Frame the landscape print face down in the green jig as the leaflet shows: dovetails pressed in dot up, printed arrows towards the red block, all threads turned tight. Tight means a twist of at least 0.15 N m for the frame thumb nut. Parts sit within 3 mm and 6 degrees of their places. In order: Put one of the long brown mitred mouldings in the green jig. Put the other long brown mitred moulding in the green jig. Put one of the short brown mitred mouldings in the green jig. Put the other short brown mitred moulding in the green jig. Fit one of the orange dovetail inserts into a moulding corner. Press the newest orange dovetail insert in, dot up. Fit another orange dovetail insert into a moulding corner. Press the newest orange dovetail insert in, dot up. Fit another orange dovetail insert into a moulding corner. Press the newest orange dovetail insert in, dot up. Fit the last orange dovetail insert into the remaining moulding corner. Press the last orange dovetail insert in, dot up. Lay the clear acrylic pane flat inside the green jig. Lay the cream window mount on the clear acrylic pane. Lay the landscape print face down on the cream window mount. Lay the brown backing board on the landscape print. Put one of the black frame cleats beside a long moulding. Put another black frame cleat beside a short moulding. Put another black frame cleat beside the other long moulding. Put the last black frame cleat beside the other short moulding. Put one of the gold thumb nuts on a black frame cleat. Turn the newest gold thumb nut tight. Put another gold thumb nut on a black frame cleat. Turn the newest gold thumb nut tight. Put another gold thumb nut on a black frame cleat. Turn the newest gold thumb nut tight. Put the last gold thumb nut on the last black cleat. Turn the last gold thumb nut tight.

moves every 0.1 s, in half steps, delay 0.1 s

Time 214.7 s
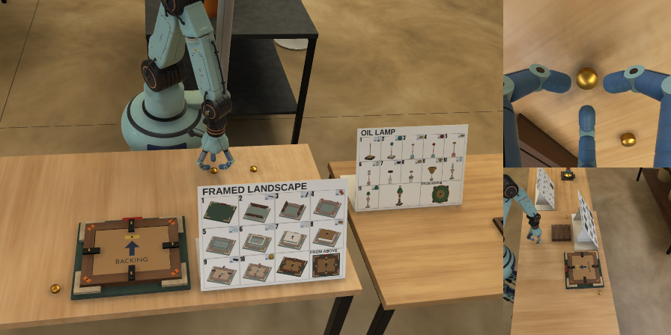C542 R492795579499600500578500563035t500474633i522513633m477513633e465653601

R500526500
R499514501
hold
R500500500
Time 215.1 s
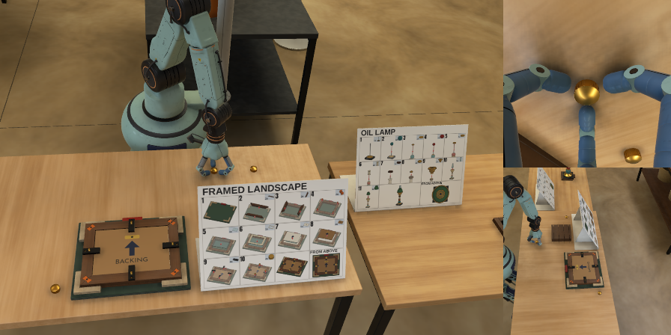C542 R492801579499600501578500563035t500474633i522513633m477513633e469656597

Rt500506500i495497500m505497500
Ri491494500m510494500
Rt500505500i496497500
Rt500503500i495497500m505497500
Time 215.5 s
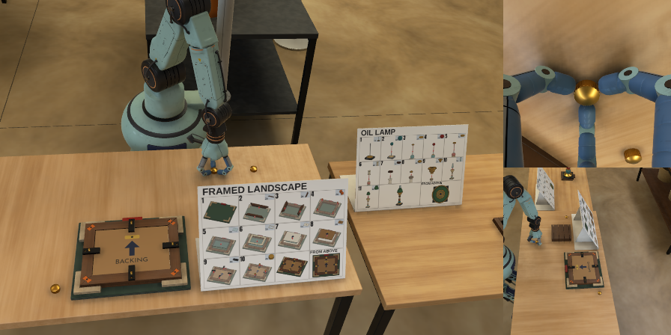C542 R492801579499600500578500563023t500480633i517509633m483509633e469656597

Rt500498500i499500500m501500499
Rt500506496i489494493m511494492
Rt500513491i481489484m519489484
Rt500512492i483491486m517490486
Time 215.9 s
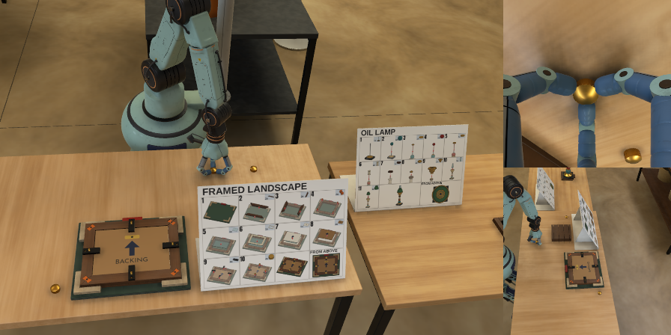C542 R492801579499600500578500563019t500480632i515508632m486508632e469656597

Rt500510494i484492488m516492488
Ri485492489m515492489
Rt500509494
Rt500509495i486492490m514493490
Rt500508495i486493490
R500496500
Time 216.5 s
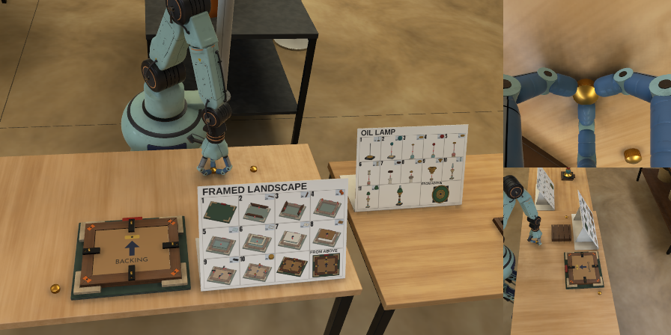C542 R492801579499600500578500563018t500481632i515508632m486507632e469656597

R499480499
R494462491500498500500i487493491m513493491
R478460472500494500500
R459466450500490500500
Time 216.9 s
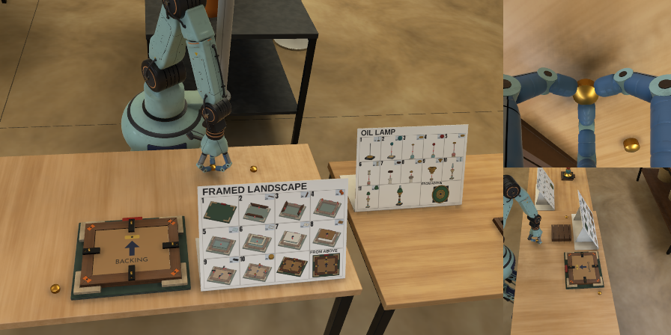C542 R491796577499600500577500564018t500481631i515508632m486507632e465654600

R440474425500488500500
R427482406500486500500t500509494i485492489m515492489
R420486399500482500500t500510493i483491487m517492487
R419486397499482501500t500512493i482490486m518491486
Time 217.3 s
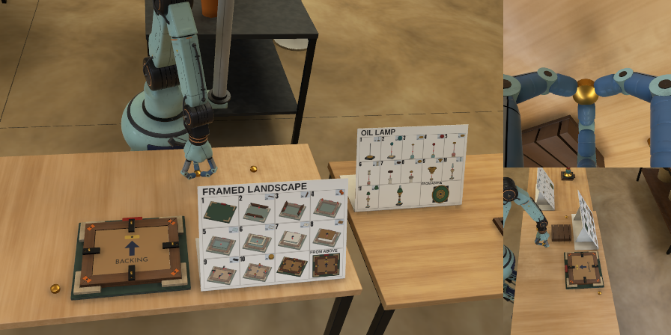C542 R477790560501600501570499571018t500481631i515508632m486507632e457652600

R419486397499482501500
R419488397500482503500
R419488397499484504500
R419488397497484503500
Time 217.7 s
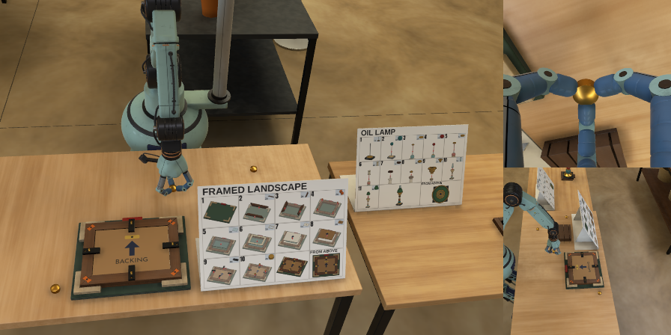C542 R459787538501600502560498580018t500481631i515508632m486508632e452656592

R419490397499482501500
R420492399499482501500
R429496407499484501500
R441500423499488501500
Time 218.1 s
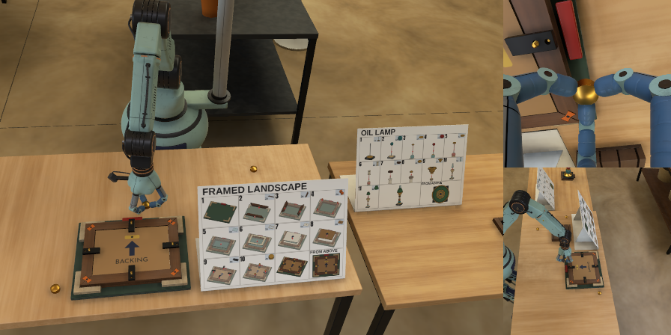C542 R442785516501600501549499587018t500481631i515508632m486508632e445662581

R459512447499492501500
R478520472t500509494i484492488m516492488
R490514487499498501500t500508495i486493490m514493490
Rt500507496i487494492m513494492
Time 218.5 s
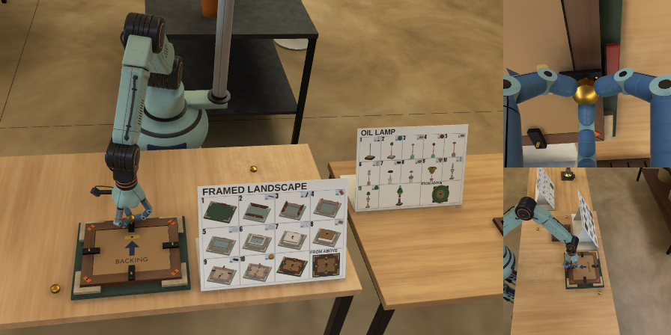C542 R434788506501600501544499590018t500481631i515508632m486507632e441669572

R500500500499500501500i487494491m513494491
R501500501
hold
R501504501499500501500
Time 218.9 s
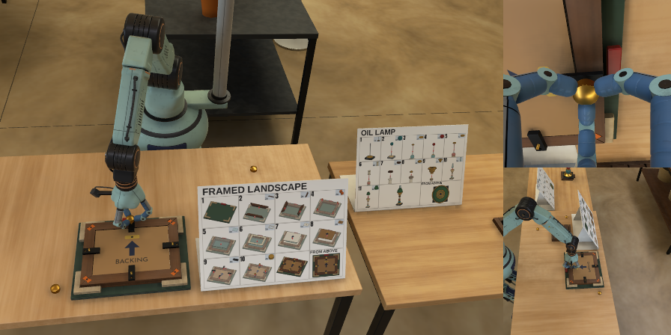C542 R434788506500600501544499590018t500481631i515508632m486508632e441669572

R503508503499500504500
R504510501
R503512500
R500512500
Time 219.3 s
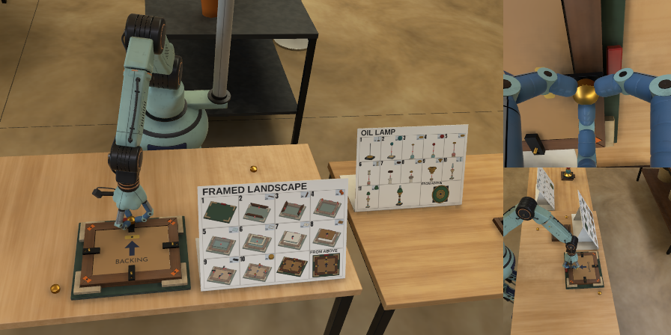C542 R435790506498600500544501590018t500481631i515508632m486508632e442670572

R499510501
R500506500
Rt500509494i485492489m515493489
Rt500511493i483491487m517492487
Rt500512492i481490485m519490485
R500504500500504500500
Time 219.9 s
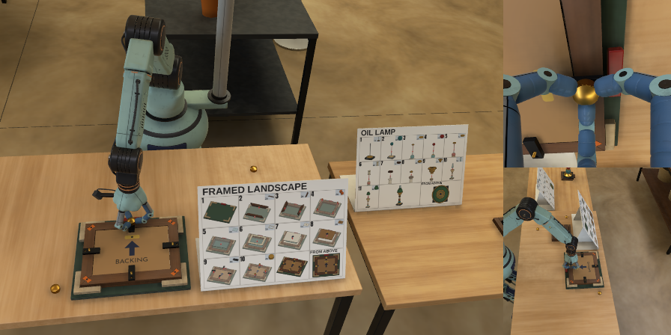C542 R435791506498600500544501590018t500481631i515508632m486508632e442670571

R500502500500524500500
R500500500501550499500
R499500499501580499500t500511493i483491487m517491487
R500500497500602500500t500509495i485493490m515493490
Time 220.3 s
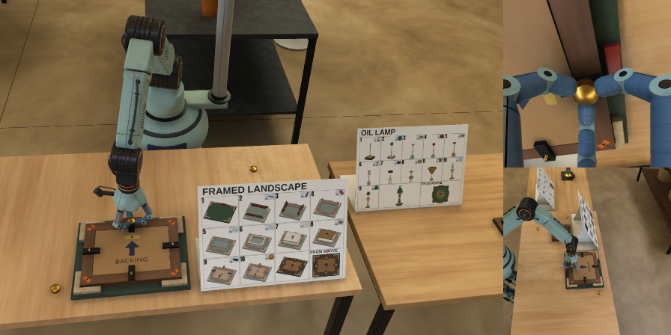C542 R435791506498600501560500580018t500481631i515508632m486508632e442670571

R500500497500610500500t500510494i484491488m516492488
R500500497500614500500t500511493i482491486m518491486
R499500499500614500500t500512492i481490485m519490485
R499500499500614500500
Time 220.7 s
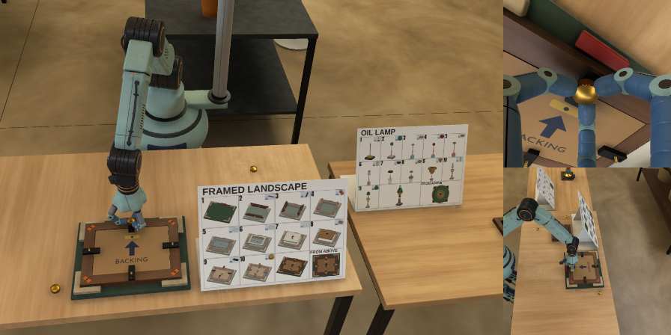C542 R435791505499600502599501511018t500481631i515508632m486508632e442671570

R499500499500616500500t500512493
R497500500500614500500m518491486
R497500500500614500500
R497500500500614500500
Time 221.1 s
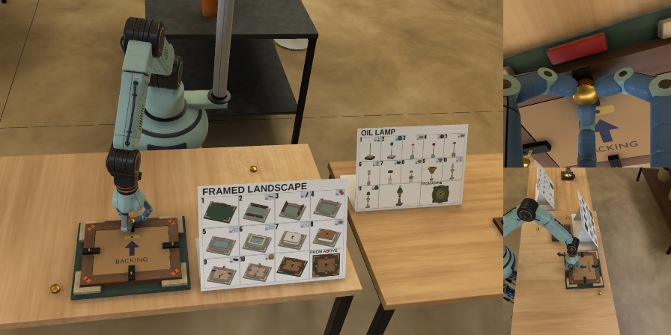C542 R434791505500600502573501432018t500481631i515508632m486508632e441671570

R497500500500614500500
R497500500500614500500
R497500500500614500500t500511493i482491486
R499500501500614500500
